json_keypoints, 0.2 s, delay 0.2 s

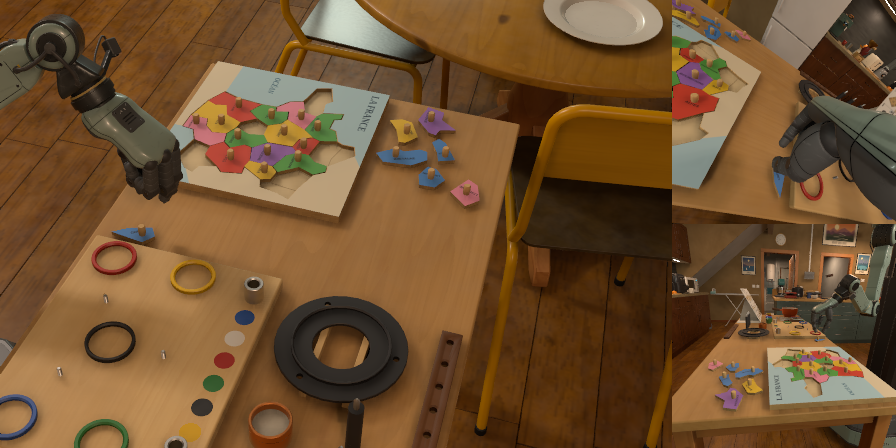R 477 185 76, 0 0 -100, 98 -21 0, 8, tips 19 37 148, 21 76 150, 8 52 90, -14 48 79. Base. Camera 1003 -778 1019, -17 71 -68, 96 28 4
{"arm": {"points": [477.4, 184.4, 195.7, 463.6, 187.8, 75.7, 491.1, 181.9, 75.6], "thumb": [18.9, 36.9, 148.0], "index": [21.0, 75.8, 150.2], "middle": [7.7, 52.5, 89.6], "ring": [-13.7, 48.3, 79.2]}, "base": [0.0, 0.0, 0.000]}

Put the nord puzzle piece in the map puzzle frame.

{"arm": {"points": [469.2, 150.5, 175.5, 454.8, 151.9, 55.5, 483.3, 149.5, 55.5], "thumb": [19.0, 36.3, 148.0], "index": [20.5, 75.0, 150.1], "middle": [7.4, 52.6, 89.1], "ring": [-13.7, 48.4, 78.5]}, "base": [0.2, 0.0, 0.001]}
